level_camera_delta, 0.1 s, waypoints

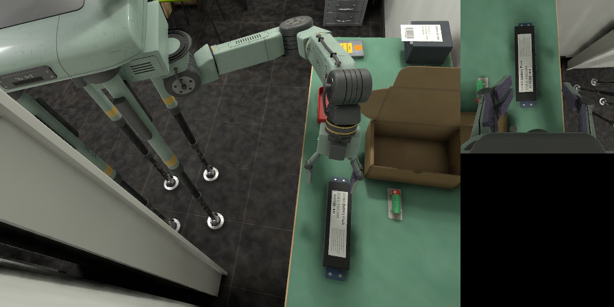R 130 701 299, -9 91 -41, -97 2 25, 90. Base. Camera 813, -14 86 49, 99 17 0

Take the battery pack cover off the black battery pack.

R527512496499495502500 B500500500
